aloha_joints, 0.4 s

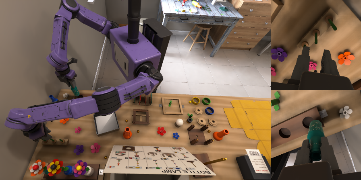R joints 129 19 58 101 -32 -82 42, 457 -39 160, 0 0 -100, 72 -69 0, 21. L joints 114 18 45 56 -23 -90 52, 646 203 130, 0 0 -100, 3 -100 0, 24. Torso joints 650. Base. Camera 386 578 833, -32 -48 -81, -87 49 5
[1.994, 0.312, 0.786, 0.984, -0.394, -1.575, 0.906, 0.26, 2.249, 0.335, 1.011, 1.770, -0.556, -1.434, 0.738, 0.22, 0.650, 0.000, 0.000, 0.000]

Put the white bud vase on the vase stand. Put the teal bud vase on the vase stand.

[1.936, 0.283, 0.784, 0.913, -0.399, -1.559, 0.874, 0.26, 2.229, 0.286, 1.017, 1.782, -0.585, -1.386, 0.775, 0.16, 0.650, 0.000, 0.000, 0.000]
